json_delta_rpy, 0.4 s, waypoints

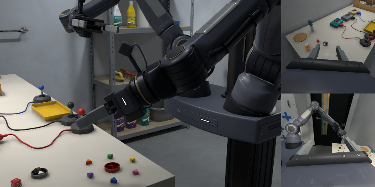R 452 -153 1106, -5 100 -7, 98 6 17, 110. L 662 200 935, 61 -62 -50, -74 -67 -6, 56. Camera 920 778 1145, -54 -81 -25, -83 56 -1

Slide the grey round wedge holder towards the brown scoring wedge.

{"right": {"position": {"x": -0.1, "y": -0.5, "z": 0.0}, "rotation": {"roll": 0.0, "pitch": -0.1, "yaw": 0.1}}, "left": {"position": {"x": 79.4, "y": -51.4, "z": -88.2}, "rotation": {"roll": 2.9, "pitch": 7.4, "yaw": -8.9}}}
